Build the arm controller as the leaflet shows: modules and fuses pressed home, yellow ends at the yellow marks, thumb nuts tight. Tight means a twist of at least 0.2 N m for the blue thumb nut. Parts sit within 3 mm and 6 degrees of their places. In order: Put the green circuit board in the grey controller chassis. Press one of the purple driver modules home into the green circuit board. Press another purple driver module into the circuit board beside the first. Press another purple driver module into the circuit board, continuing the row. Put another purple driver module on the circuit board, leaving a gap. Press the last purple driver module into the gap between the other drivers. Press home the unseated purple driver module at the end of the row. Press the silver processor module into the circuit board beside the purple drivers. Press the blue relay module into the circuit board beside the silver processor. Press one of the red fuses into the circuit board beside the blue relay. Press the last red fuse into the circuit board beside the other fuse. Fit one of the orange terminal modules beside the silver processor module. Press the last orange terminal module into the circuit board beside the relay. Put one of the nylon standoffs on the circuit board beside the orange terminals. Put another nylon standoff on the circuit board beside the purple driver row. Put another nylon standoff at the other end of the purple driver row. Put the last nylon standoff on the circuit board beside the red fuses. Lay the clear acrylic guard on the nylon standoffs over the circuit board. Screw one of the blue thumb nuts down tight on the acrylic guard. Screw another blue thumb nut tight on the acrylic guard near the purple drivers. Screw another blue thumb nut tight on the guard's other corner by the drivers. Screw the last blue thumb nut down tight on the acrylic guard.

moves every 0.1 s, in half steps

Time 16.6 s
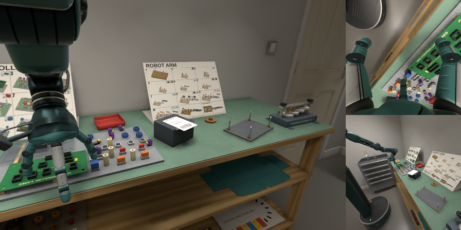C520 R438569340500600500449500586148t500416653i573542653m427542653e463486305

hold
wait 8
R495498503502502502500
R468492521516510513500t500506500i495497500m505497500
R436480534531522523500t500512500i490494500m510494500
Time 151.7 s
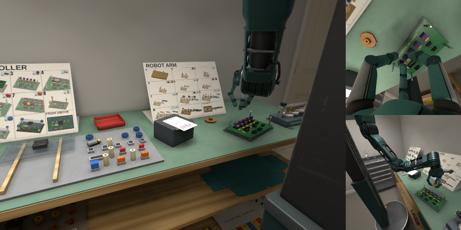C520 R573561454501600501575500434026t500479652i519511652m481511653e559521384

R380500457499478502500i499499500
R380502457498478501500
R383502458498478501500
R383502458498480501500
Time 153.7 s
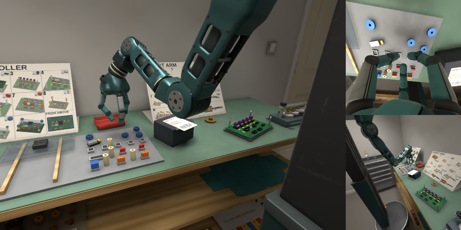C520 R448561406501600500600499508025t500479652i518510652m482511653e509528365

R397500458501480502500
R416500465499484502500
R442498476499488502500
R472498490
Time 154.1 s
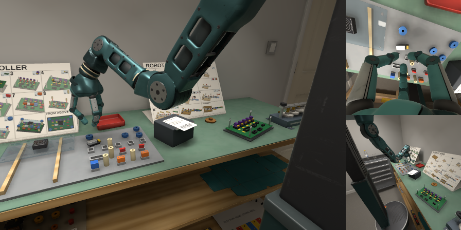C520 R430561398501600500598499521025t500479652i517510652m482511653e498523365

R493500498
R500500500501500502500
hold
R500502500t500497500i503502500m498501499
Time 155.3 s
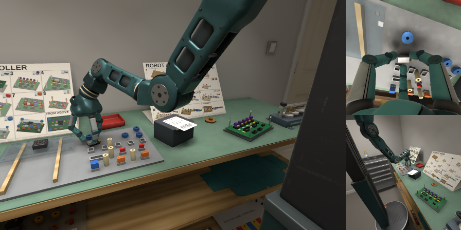C520 R429578398500600500598500521033t500476652i521512652m479512652e499525364

R501510502
hold
hold
hold
Rt500504500i496498500m504498500
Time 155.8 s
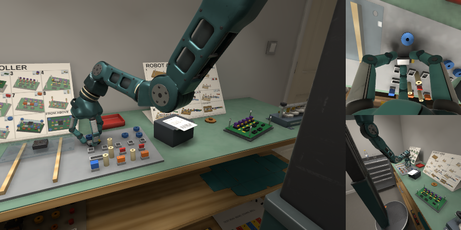C520 R429579398500600500598500521033t500476652i521512652m479512652e500525364

hold
Rt500504500i496498500m504497500
Rt500504500i496498500m505497500
Rt500504500i496498500m501500500
R501498498t500503499i495497498m506497497
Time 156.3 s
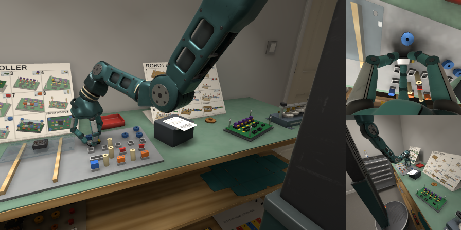C520 R429579398500600500598500521024t500480652i518510653m482510653e500525364

R502492499t500510495i486492492m515491491
R500486500t500516491i480488486m524486484
R498474501t500514492i483490489m523487486
R504460499500498500500t500509496i490495495m520488489
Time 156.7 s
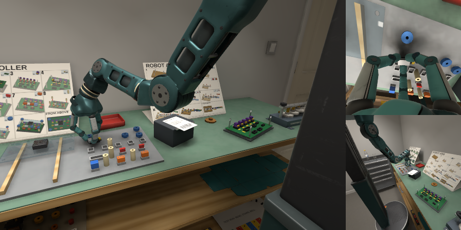C520 R429576398500600500598500521017t500484650i512507650m482510652e500525364

R530442495500480500500t500507497i491495495m518489490
R562432490500460500500i492497497m520488489
R600450486500438500500t500509496i491496496m522487487
R625476491502422499500t500511495i489495494m524485485
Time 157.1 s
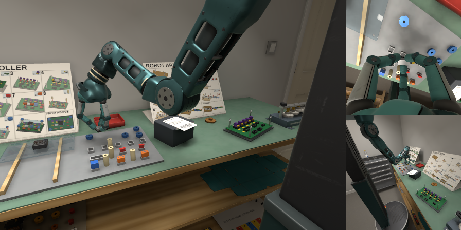C520 R441564396499600501589500547017t500484650i511506650m482511653e505527364

R606492524519420509500t500513493i487494492m526484483
R571496562540428521500i486494492m527483482
R550494596559434522500t499513493i486494492m525484484
R546488618572440518500t499512494i486495492m525484484
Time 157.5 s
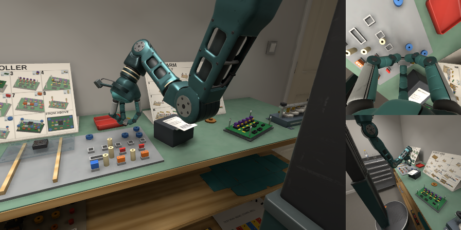C520 R458562409481595525552488585016t500485650i511506649m482511653e516532362

R563482625576444504500t499512494i486495492m525484483
R586482624576448489500t500513493i484491489m525485484
R612484614569454473500
R633486601560460457500
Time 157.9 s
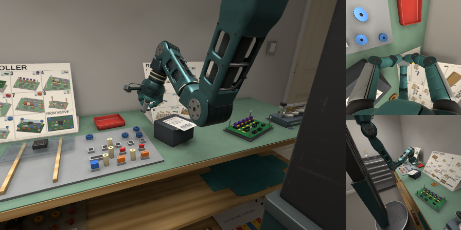C520 R476558436468573561515441579013t500488648i509505649m481511653e524533362

R648490582548464446500
R658496565535468437500
R666500543521468431500
R669504526508468429500
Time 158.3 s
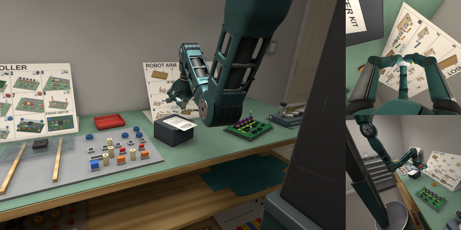C520 R510556451479566572466426558013t500489648i509505649m481511653e530534362

R670510501489466430500
R667516478473462431500
R656518457458456438500
R640518436444452446500
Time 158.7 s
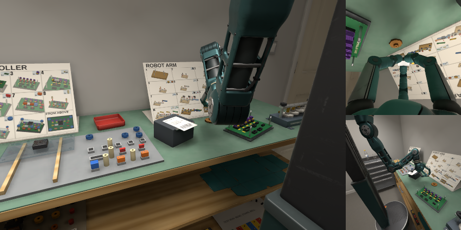C520 R545559446495584554421463549013t500489648i509505649m481511653e536534364

R620518420432446462500
R605514418427442474500
R601508453441436485500
R596504494460430493500
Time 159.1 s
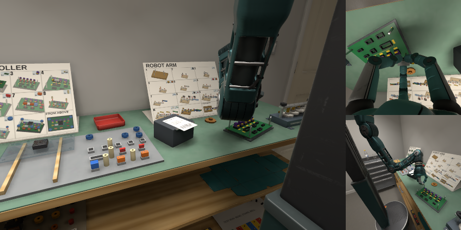C520 R569563430499600509401498516013t500489648i509505649m481511653e542532369

R582500523480438496500
R561500534495452497500
R532500524501472498500
hold
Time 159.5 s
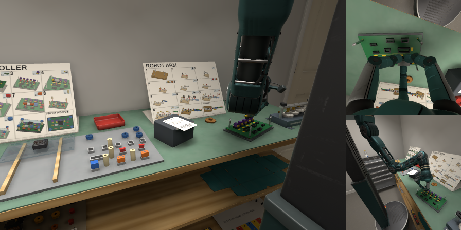C520 R582563434499600499402499482013t500489648i509505649m481511653e548529373

R499498502
hold
R500504500
R502530499502498499500
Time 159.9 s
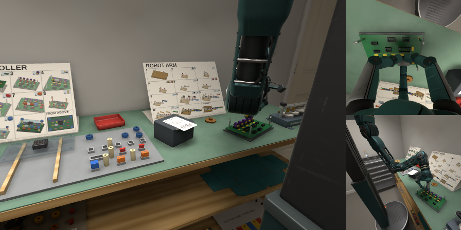C520 R583563435500600500402500480013t500489648i509505649m481511653e548530373

R503554497
R503550497500498500500
R500534500
R498518501
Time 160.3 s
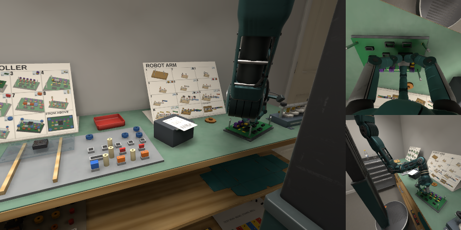C520 R583573435500600500402500479013t500489648i509505649m481511653e547531370

hold
hold
hold
R500502500500498500500
R502506499
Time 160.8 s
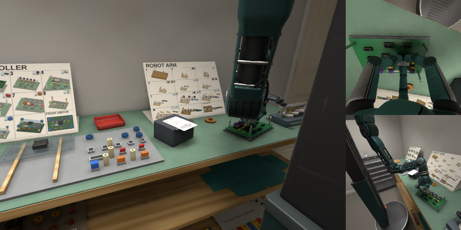C520 R583574435500600500402500478013t500489648i509505649m481511653e547531369

R502510499501498502500
R500510500
R500510500
R498510501
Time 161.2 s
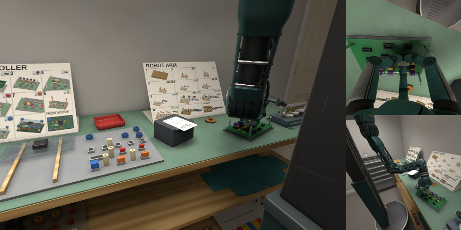C520 R583575435500600500403500477013t500489648i509505649m481511653e547531369

R498514499
R498516499
hold
hold
hold
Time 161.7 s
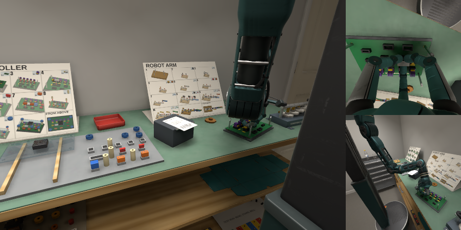C520 R583576435500600501403500477012t500489648i509505648m480511653e547531369

R498514499
R498516499
R498520499
R498522499
R496520499
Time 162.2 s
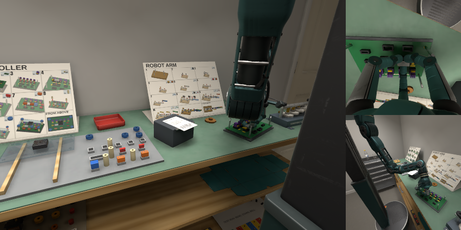C520 R584577435500600501403500477012t500490648i509505648m480511652e547531368

R496522499
R498522499
hold
R496522501
